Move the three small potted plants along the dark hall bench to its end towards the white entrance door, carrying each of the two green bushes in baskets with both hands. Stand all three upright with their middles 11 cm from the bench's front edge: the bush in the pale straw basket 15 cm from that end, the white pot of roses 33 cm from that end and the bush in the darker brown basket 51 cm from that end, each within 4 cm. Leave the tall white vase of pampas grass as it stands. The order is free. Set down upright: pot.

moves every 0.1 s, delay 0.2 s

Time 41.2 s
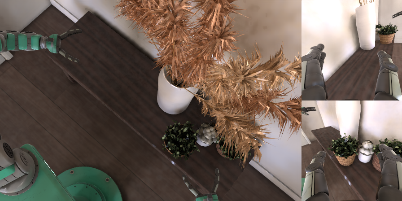C573 R564831263487528595599495515126t500425646i512574647m488574647e557753176 L417826420600507494493528404126t500575645i512426647m488426647e336769390

hold
R500501500t500506500i500494500m500494500 L503502496
R499503501499501499500t500512500i500489500m500489500 L508504491499500501500
R499504501498501498500i500489500m500489500 L515507485499500504500
R498505501498501498500t500510499i500490499m500490499 L520509480499500508500
R498507501497501497500t500507500i500489500m500489500 L523511477499500511500
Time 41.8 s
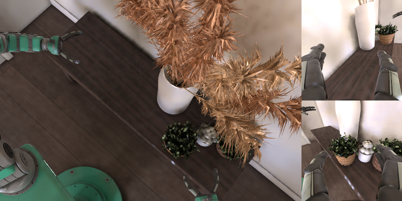C573 R564832263488529595599494514115t500433646i512566647m488566647e557754176 L419827417600508495493527404126t500575645i512426647m488426647e337769390

R497508502497501497500t500506500i500489500m500489500 L525512473499501514500
R497507503497501497500t500505500i500488500m500488500 L524511474499501518500
R496508502496501497500t500506500i500489500m500489500 L524511474499501519500
R496509502495502497500t500507500i500489500m500489500 L525510474499501520500
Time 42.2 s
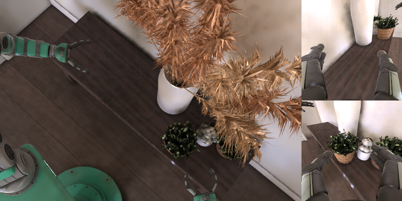C573 R563835264490533594599491513094t500442646i512553647m488553647e556754176 L429833407597525495489524404126t500575645i512426647m488426647e350759388

R497510502495502497500t500508500i500488500m500488500 L525510475499501520500
R497510503495502496500t500509500i500488500m500488500 L526512474499500521500
R497511503494502495500t500509500i500488500m500488500 L529512472500500520500
R496511503494502495500t500509500i500488500m500488500 L531514468500500518500
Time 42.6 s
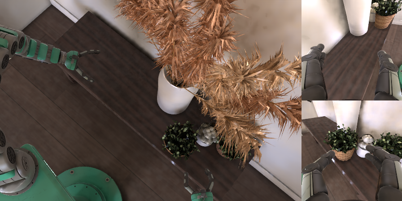C573 R562839265495539592598487511072t500450646i512540647m488540647e553754176 L438838396586550495483519403126t500575645i512426647m488426647e373744383

R496512502494502496500t500508500i500495500m500495500 L535516464499500516500
R495512504494501496500t500511500i500495500m500495500e497500505 L537518463498499511500e564498472
R495513504493502495500t500512500i500497500m500497500e498499506 L538519461497499505500
R495513504493502495500t500505500i500499500m500499500e496500506 L537519461498499502500
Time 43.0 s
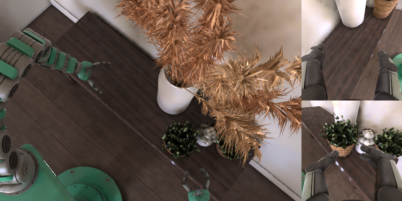C573 R561844266500546589598481510051t500460646i512529647m488529647e550755177 L451845382572569495480514403126t500575645i512426647m488426647e401735373

R496513503493502495500t500507498i500492498m500492498e494502505 L536519461498499501500
R495514504494502495500t500503500i500499500m500499500e492507504 L535520461498499501500
R494516504496502494500t500506499i500496499m500496499e489513501 L536519462498499500500
R493517504498502494500t500511498i500494499m500494499e488517501 L536519462498499500500
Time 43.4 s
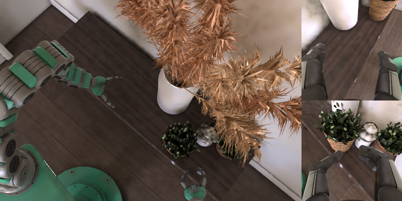C573 R559850267506554584596475509037t500470645i512524646m488524646e549756179 L466853365570571495482510402126t500575645i512426647m488426647e422740363

R494516504498503494500t500501500i500502500m500502500e489517501 L535519462498499500500
R495515504498503494500e493514504 L534519462497499497500
R495515503497502494500i500505501m500505501e496512505 L534520462497499492500
R495514502497502495500e497511506 L532519463497499487500
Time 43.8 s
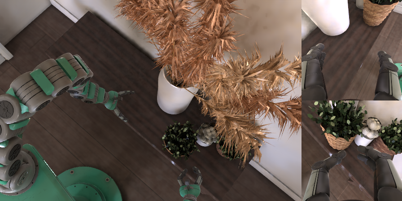C573 R556857269514556581594467506028t500477644i512522646m488522646e544763180 L482861349571570494484508402126t500575645i512426647m488426647e438748353

R495512502497502496500e497510506 L529518466496499483500
R496511503497502496500e497509507 L527518468496499481500
R496510503498501496500e498508508 L525516471496500480500
R497509503498501496500e498507507 L524515472496500481500
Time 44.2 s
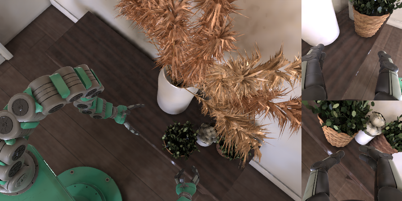C573 R555863270521559578592460505035t500473645i512526647m488526647e542767182 L496869334583555492487505401126t500575645i512426647m488426647e447765346

R498508502498502496500e498506506 L524515474496500482500
R498508502498502497500e498506506 L523514474496500484500
R498508501497501498500e498505506 L522513475497499485500
R497507501497501498500e498504505 L521512478497499489500
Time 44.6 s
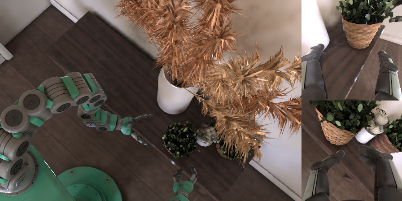C573 R553866271526560576589455504035t500473645i512526647m488526647e541771185 L506875322594533489488503401126t500575645i512426647m488426647e447789344

R497506501498501498500e499504505 L517511480498500493500
R498506501499501498500e501504505 L515507484499500495500
R499505501499501498500e502503506 L512506487499500497500
L508504491
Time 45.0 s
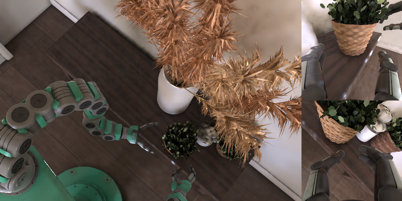C573 R552869272529561574588453505035t500473645i512526647m488526647e541773188 L515880313598519489488501401126t500575645i512426647m488426647e448805340

R499501500 L504501497499500500500
hold
hold
hold
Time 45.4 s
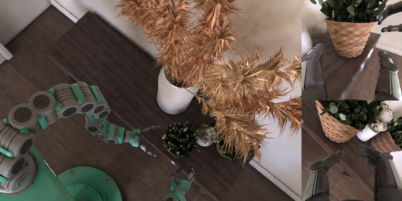C573 R552871272531561573587451504035t500473645i512526647m488526647e541774189 L518881309598518488488500401126t500575645i512426647m488426647e449809337

Lt500502499i500498499m500498499
L500500500t500510494i500490495m500490495
Lt500519488i500480489m500480489
Lt500523482i500475484m500475484
Lt500519485i500480486m500480486
Lt500511490
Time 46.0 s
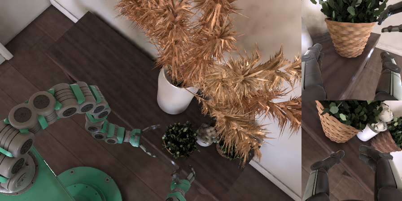C573 R552870272531561573587452504035t500473645i512526647m488526647e541774189 L518881310598518488488500401126t500583641i512418643m488418643e449809337

hold
hold
R500500501 L501500500t500499500
R501501503 L507501500t500494506i500507504m500507504
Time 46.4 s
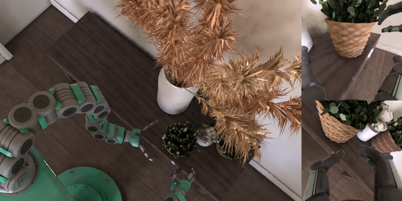C573 R552870272531561573587452504035t500473645i512526647m488526647e541774189 L518881310598518488488500401126t500601627i512399630m488399630e449809337

R502502505e506498514 L514502501t500493507i500508505m500508505
R502503507e509498519 L520503502t500495504i500504503m500504503
R502504509e507498520 L525503502t500497502i500501501m500501501
R503503510 L528504500t500497502
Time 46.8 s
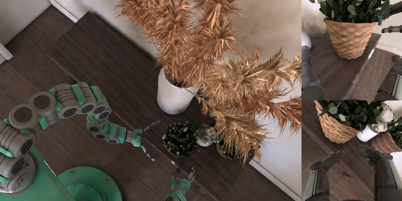C573 R552871273530561573587452504035t500473645i512526647m488526647e542773192 L521882310598517488488500401126t500598630i512403632m488403632e451809336

R504503509 L530504498t500490507i500507504m500507504
R503503508 L528504497t500499501i500501500m500501500
R502503507 L524504496t500499501i500503501m500503501
R501503506 L521504497t500498501i500501500m500501500e513503490
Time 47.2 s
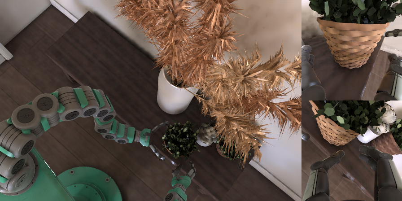C573 R553872277530561573587452504035t500473645i512526647m488526647e544773200 L533883310598517488488500401126t500593634i512405634m488405634e457810333

R501503505 L518503498t500488507i500508505m500508505e515502490
R502502505 L513503498t500500501i500501500m500501500e512501492
R501502504 L510502499t500504498i500501500m500501500
R500501503 L505502499i500498499m500498499
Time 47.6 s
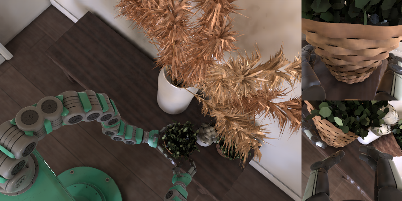C573 R554874279530561573587452504035t500473645i512526647m488526647e545773204 L542885309598517488488500401126t500588637i512409635m488409635e462812329

hold
Lt500501499
hold
Lt500496503i500503502m500503502
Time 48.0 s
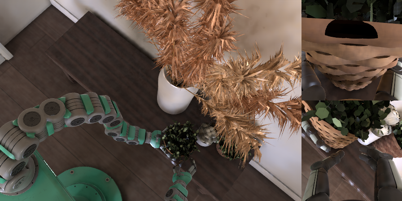C573 R555874281530561573587452504035t500473645i512526647m488526647e545774206 L545885308598518488488500401126t500592635i512409636m488409636e464812328

Lt500490507i500509506m500509506
R499500501 Lt500487508i500513508m500513508
R499500502 Lt500487508i500512508m500512508
R499500503 Lt500489505i500511506m500511506
R499500503 Lt500503498i500503501m500511504
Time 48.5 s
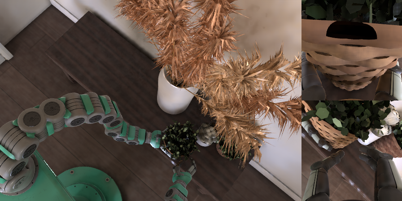C573 R555874281530561573587452504035t500473645i512526647m488526647e544774206 L545885308598518488488500401126t500584640i512416640m488416640e464812328

R499500504 Li500498499m500512502
R499500504 Lm500507501
R499500504 Lt500496502i500503502m500504502
R499500504 Lt500484507i500514505m500511504
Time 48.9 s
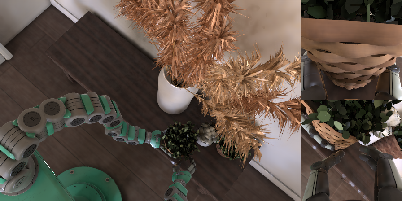C573 R554874282530561573587452504035t500473645i512526647m488526647e544773208 L545885309598518489488500401126t500581642i512422644m488428646e464812328

R499500504 Lt500473509i500523507m500521505
R499500503 Lt500473508i500522506m500525505
R499500503 Lt500468508i500526506m500532502
R499500504 Lt500468508
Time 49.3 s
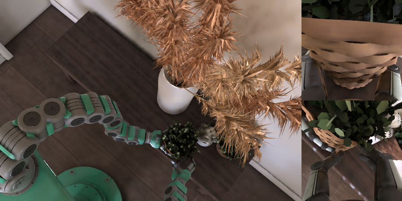C573 R554874284530561573587452504035t500473645i512526647m488526647e544773210 L545885308598518488488500401126t500577644i512426646m488431647e464812328

R499500504
R499500505
R499500506
R498500506
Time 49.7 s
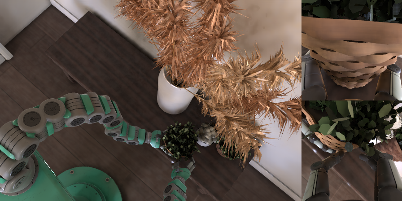C573 R553874285530561573587452504035t500473645i512526647m488526647e543773212 L545885308598518488488500401126t500576644i512427646m488432646e464812328

R498500507
R498500506
L501500497t500471507i500527507m500534503
hold
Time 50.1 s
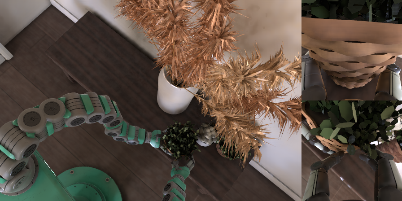C573 R553874287531561573587452504036t500473645i512527647m488526647e543773214 L545885309598517489489499401126t500575645i512426646m488431646e464812328

Ri500497500
R499498503t500499501 L501499496
R498493504500499500500i500496500 L500493497t500472507i500529507m500536504
R496486505e503488500 L498487498
R491480507500498500500t500498501e504484503 L493482499501500500500
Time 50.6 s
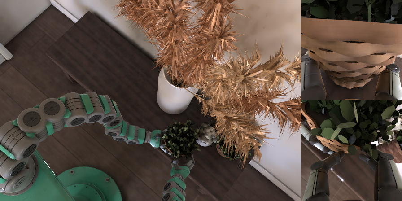C573 R553874288531561573587452504036t500473645i512528647m488526647e543773214 L545885309598517489489499401126t500574645i512425645m488430646e464812328

R485478508i500496499e501483502 L487479501501499500500
R479478512500497500500e498484506 L480477505502498500500t500474506
R471481516501496500500i500497499e497484519 L471480508502497500500
R463485520501495500500e493488528 L463485512501496500500
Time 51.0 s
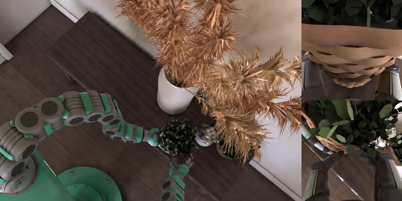C573 R549867289530562573587451506036t500473646i512526647m488526647e543767214 L541878311598517490490498400126t500574645i512425645m488430646e464804328

R458490523501494500500t500499500e488493532 L458490515501496499500i500530507m500537503
R454496526501493501500e483495547 L453495517501495499500
R454499528501493500500e477494562 L453499519501495500500
R454501531501494500500e472496560 L453500522501495500500
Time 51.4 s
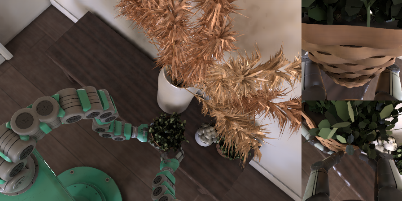C573 R535860296525562574587451511036t500473646i512526646m488526647e540762223 L525872317598518496496499400126t500574645i512425645m488430646e459797331

R456501534501494500500i500497500e470500549 L455500525501495500500
R457501536500494501500e470500542 L458500528501495500500t500475506m500538503
R458500539500494500500e469499541 L458500530501495500500
R459500541501494500500i500497500 L459500532501494500500
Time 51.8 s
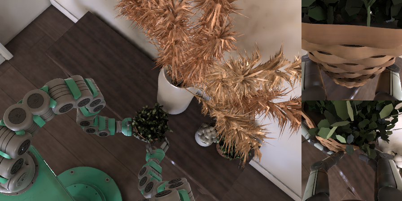C573 R517860308519562576585451519036t500472645i512526646m488526647e530760246 L505871328598518505505499400126t500574645i512425645m488430646e443799343

R461501541501493500500t500499501 L460500533501494500500
R462500542501493500500 L461500533501495500500t500476506m500539503
R462500542500494500500 L462500534501495501500
R461500543500494500500e461497535 L461499534501495501500
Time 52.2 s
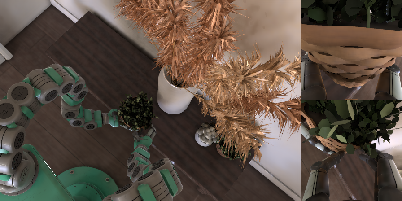C573 R500860324512562578583451526035t500474645i512526647m488526647e517759262 L487871343598517514514499401126t500574645i512425645m488430646e421801357

R461500543501494500500e462500530 L461499535501495501500
R462500543501494500500e460499531 L462499534501495501500
R461500543500494500500i500497499e457498533 L462499534501495501500
R461500543500494500500 L462499535501494500500t500477506i500531507
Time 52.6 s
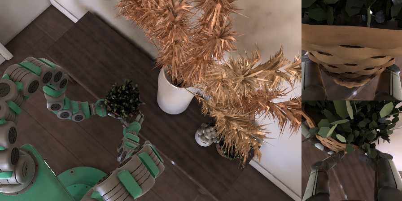C573 R485860341505562579581452533035t500473646i512526647m488526647e502757276 L470871358596517522522499403126t500574645i512425645m488430646e398801367

R461500543501494500500t500498500 L462500534501494501500
R461500543501494500500 L462500534501495501500
R461499544501495499500 L462499535501495501500
R460499544501495500500 L462498535501494501500
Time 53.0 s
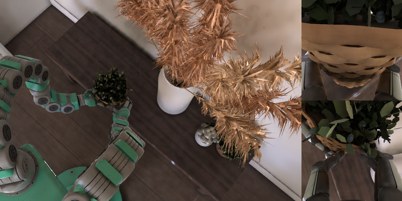C573 R470860358497562578578452541035t500474646i512527647m488526647e485756289 L453872374594517530531499405126t500575645i512426645m488431646e376801373

R460499543501494500500e455506519 L462499534501494501500
R460499543501494499500e455508517 L462500534501494501500
R462499542501495499500e455508521 L464500533501494501500t500478506m500540503
R461499543501495500500 L463499535501494501500
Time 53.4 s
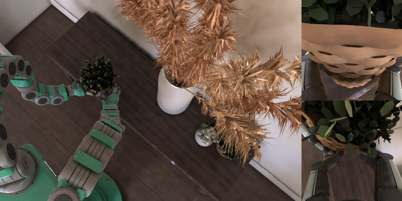C573 R454860375490562578574452547036t500473645i512526646m488526647e467757300 L436871390591517538539499408126t500575645i512426646m488431646e357800375

R460499544501494500500 L462499535501494502500
R460499543501494500500 L463499534501494502500
R461499542501495500500 L465499533501495501500
R462501539501495500500t500500501i500498500 L467502531501495501500
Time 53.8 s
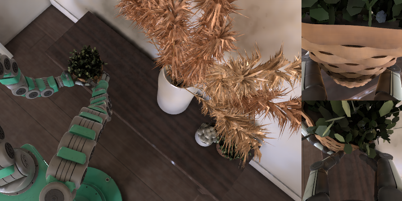C573 R439860392484562576570452554036t500472645i512525646m488526647e451761310 L420872406587517546546499411126t500576644i512427646m488432646e343798376

R465504537502495500500 L470505529501495501500
R469509532502496500500 L473509525501495501500
R472512528501496500500i500498500 L477512521501496501500
R478515521501497501500 L484515515501497501500
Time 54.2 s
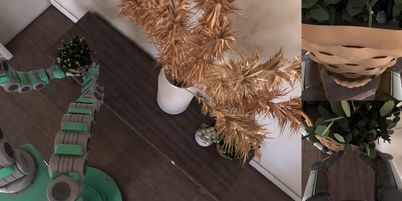C573 R425862408478563575565452559036t500472646i512525646m488526647e441768317 L405873420584517552553498415126t500576644i512427646m488432646e333799377

R481514518502498501500i500498500 L488515512i500527506
R485515514502498501500t500501500i500499500 L492516508501498501500
R488515512 L495516506
R492515509 L498516503501498502500
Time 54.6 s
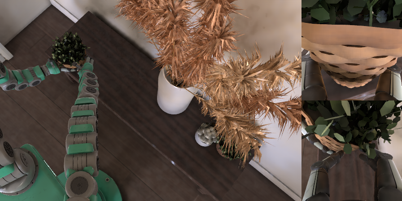C573 R416868416475563574562452562036t500472646i512525647m488526647e441781319 L396879428582517555556499417126t500576644i512427646m488432646e327806376

R494513506 L500514500
R496508505t500500499 L502509499
hold
R498499499501500500500e496499499 L502502502500500501500
